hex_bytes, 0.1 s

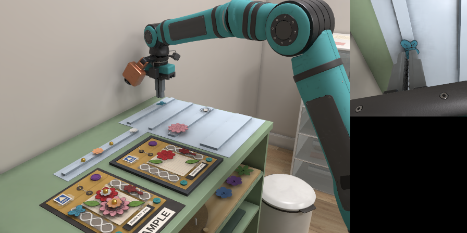R -65 454 1187, -1 100 0, 83 0 -56, 4. Camera 494, -1 42 91, 100 2 0

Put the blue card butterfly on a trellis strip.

80380D8447FE80D7FFA6C
